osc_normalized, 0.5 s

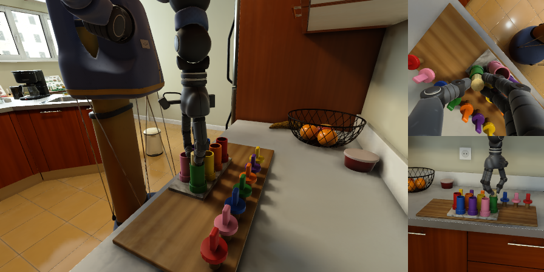R 524 -633 138, 0 -1 -100, -42 91 -1, 19, tips 0 -21 176, 15 21 178, -15 19 178. Base. Camera 617 -1074 365, -15 92 -37, 99 15 -2

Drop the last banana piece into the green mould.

[0.000, 0.001, -0.028, 0.000, 0.000, 0.000, 0.79, 0.000, -0.020, 0.008, 0.000, 0.013, 0.007, 0.000, 0.016, 0.006, 0.000, 0.000, 0.000]
